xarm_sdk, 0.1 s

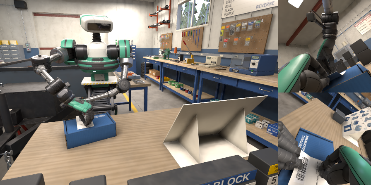R 571 -50 893, -6 0 -100, 3 100 0, 0, tips 15 42 124, 22 52 126, 4 52 125, -12 51 122, -28 53 109. L 503 -71 896, 85 24 -47, -43 -23 -88, 0, tips 15 -42 124, 17 -53 125, 7 -45 63, -10 -43 56, -22 -42 51. Base. Camera 1296 75 1252, -94 19 -29, 20 98 0
right.set_servo_cartesian([570.9, -49.7, 892.6, -180.0, -3.2, 178.2])
right.set_gripper_position(0)
right.move_thumb(14.6, 42.2, 124.1)
right.move_index(21.5, 51.8, 125.9)
right.move_middle(4.4, 52.2, 124.9)
right.move_ring(-12.3, 50.9, 121.9)
right.move_little(-27.7, 53.1, 109.3)
left.set_servo_cartesian([503.2, -71.3, 895.7, -118.5, -5.0, -71.2])
left.set_gripper_position(0)
left.move_thumb(15.1, -42.2, 123.6)
left.move_index(16.5, -52.5, 124.8)
left.move_middle(6.6, -44.7, 63.1)
left.move_ring(-10.4, -43.1, 55.7)
left.move_little(-22.0, -41.9, 50.9)
base.move(0.0, 0.0, 0.0)

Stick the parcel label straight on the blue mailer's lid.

right.set_servo_cartesian([571.1, -50.0, 883.0, -180.0, -3.1, 178.2])
right.move_thumb(15.7, 48.8, 121.6)
right.move_index(20.8, 47.0, 123.8)
right.move_middle(4.4, 52.2, 125.0)
right.move_ring(-12.3, 50.7, 121.1)
right.move_little(-27.6, 53.7, 109.3)
left.set_servo_cartesian([503.0, -71.8, 895.8, -118.5, -5.0, -71.3])
left.set_gripper_position(4)
left.move_thumb(17.2, -52.4, 120.1)
left.move_index(18.9, -39.5, 119.8)
left.move_middle(6.6, -44.6, 62.9)
left.move_ring(-10.2, -42.5, 55.8)
left.move_little(-21.3, -41.0, 51.6)
base.move(0.1, 0.0, 0.0)
